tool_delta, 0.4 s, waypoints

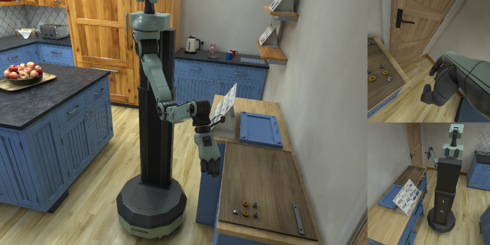R 148 660 808, 6 100 4, 20 3 -98, 18, tips 22 31 129, 23 82 130, 8 53 89, -13 48 80. Base. Camera 912, 3 48 88, 100 -6 0

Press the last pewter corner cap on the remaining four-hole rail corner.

R628527576499500466501t500499500i500500500m500500500r500501500 B500500500
